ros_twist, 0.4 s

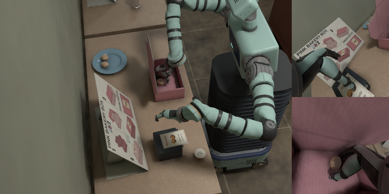R 487 9 34, -5 16 -99, 75 -64 -14, 56, tips 12 5 105, 18 74 106, 4 74 105. L 507 366 181, 4 -24 -97, -96 26 -10, 81, tips 13 10 103, 18 -89 104, 3 -90 105. Base. Camera 643 1239 1496, -3 -61 -79, -99 12 -6

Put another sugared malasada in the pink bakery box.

right_twist: {linear: {x: -0.021, y: -0.016, z: 0.216}, angular: {x: 0.02, y: -0.08, z: 0.02}}
right_gripper: {position: 0.057}
right_thumb: {thumb_x: 0.000, thumb_y: 0.000, thumb_z: 0.000}
right_index: {index_x: 0.000, index_y: 0.000, index_z: 0.000}
right_middle: {middle_x: 0.000, middle_y: 0.000, middle_z: 0.000}
left_twist: {linear: {x: 0.000, y: 0.000, z: 0.000}, angular: {x: 0.00, y: 0.00, z: 0.00}}
left_gripper: {position: 0.081}
left_thumb: {thumb_x: 0.000, thumb_y: 0.000, thumb_z: 0.000}
left_index: {index_x: 0.000, index_y: 0.000, index_z: 0.000}
left_middle: {middle_x: 0.000, middle_y: 0.000, middle_z: 0.000}
cmd_vel: {linear: {x: 0.000, y: 0.000}, angular: {z: 0.000}}
